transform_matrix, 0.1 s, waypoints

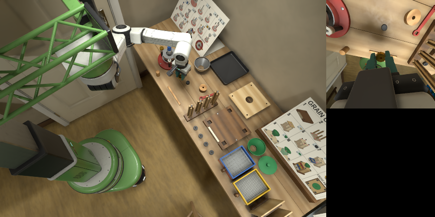R 712 -30 141, 0 -1 -100, 31 -95 0, 26. Base. Camera 295 -491 1203, 19 32 -93, 80 -60 -4
matrix: 0.952 0.306 -0.001 0.712 0.306 -0.952 -0.005 -0.030 -0.002 0.005 -1.000 0.141; gripper: 0.026
base: 0.000 0.000 0.000

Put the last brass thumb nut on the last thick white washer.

matrix: 0.371 0.929 -0.003 0.735 0.929 -0.371 -0.003 0.064 -0.004 -0.002 -1.000 0.141; gripper: 0.000
base: 0.000 0.000 0.001
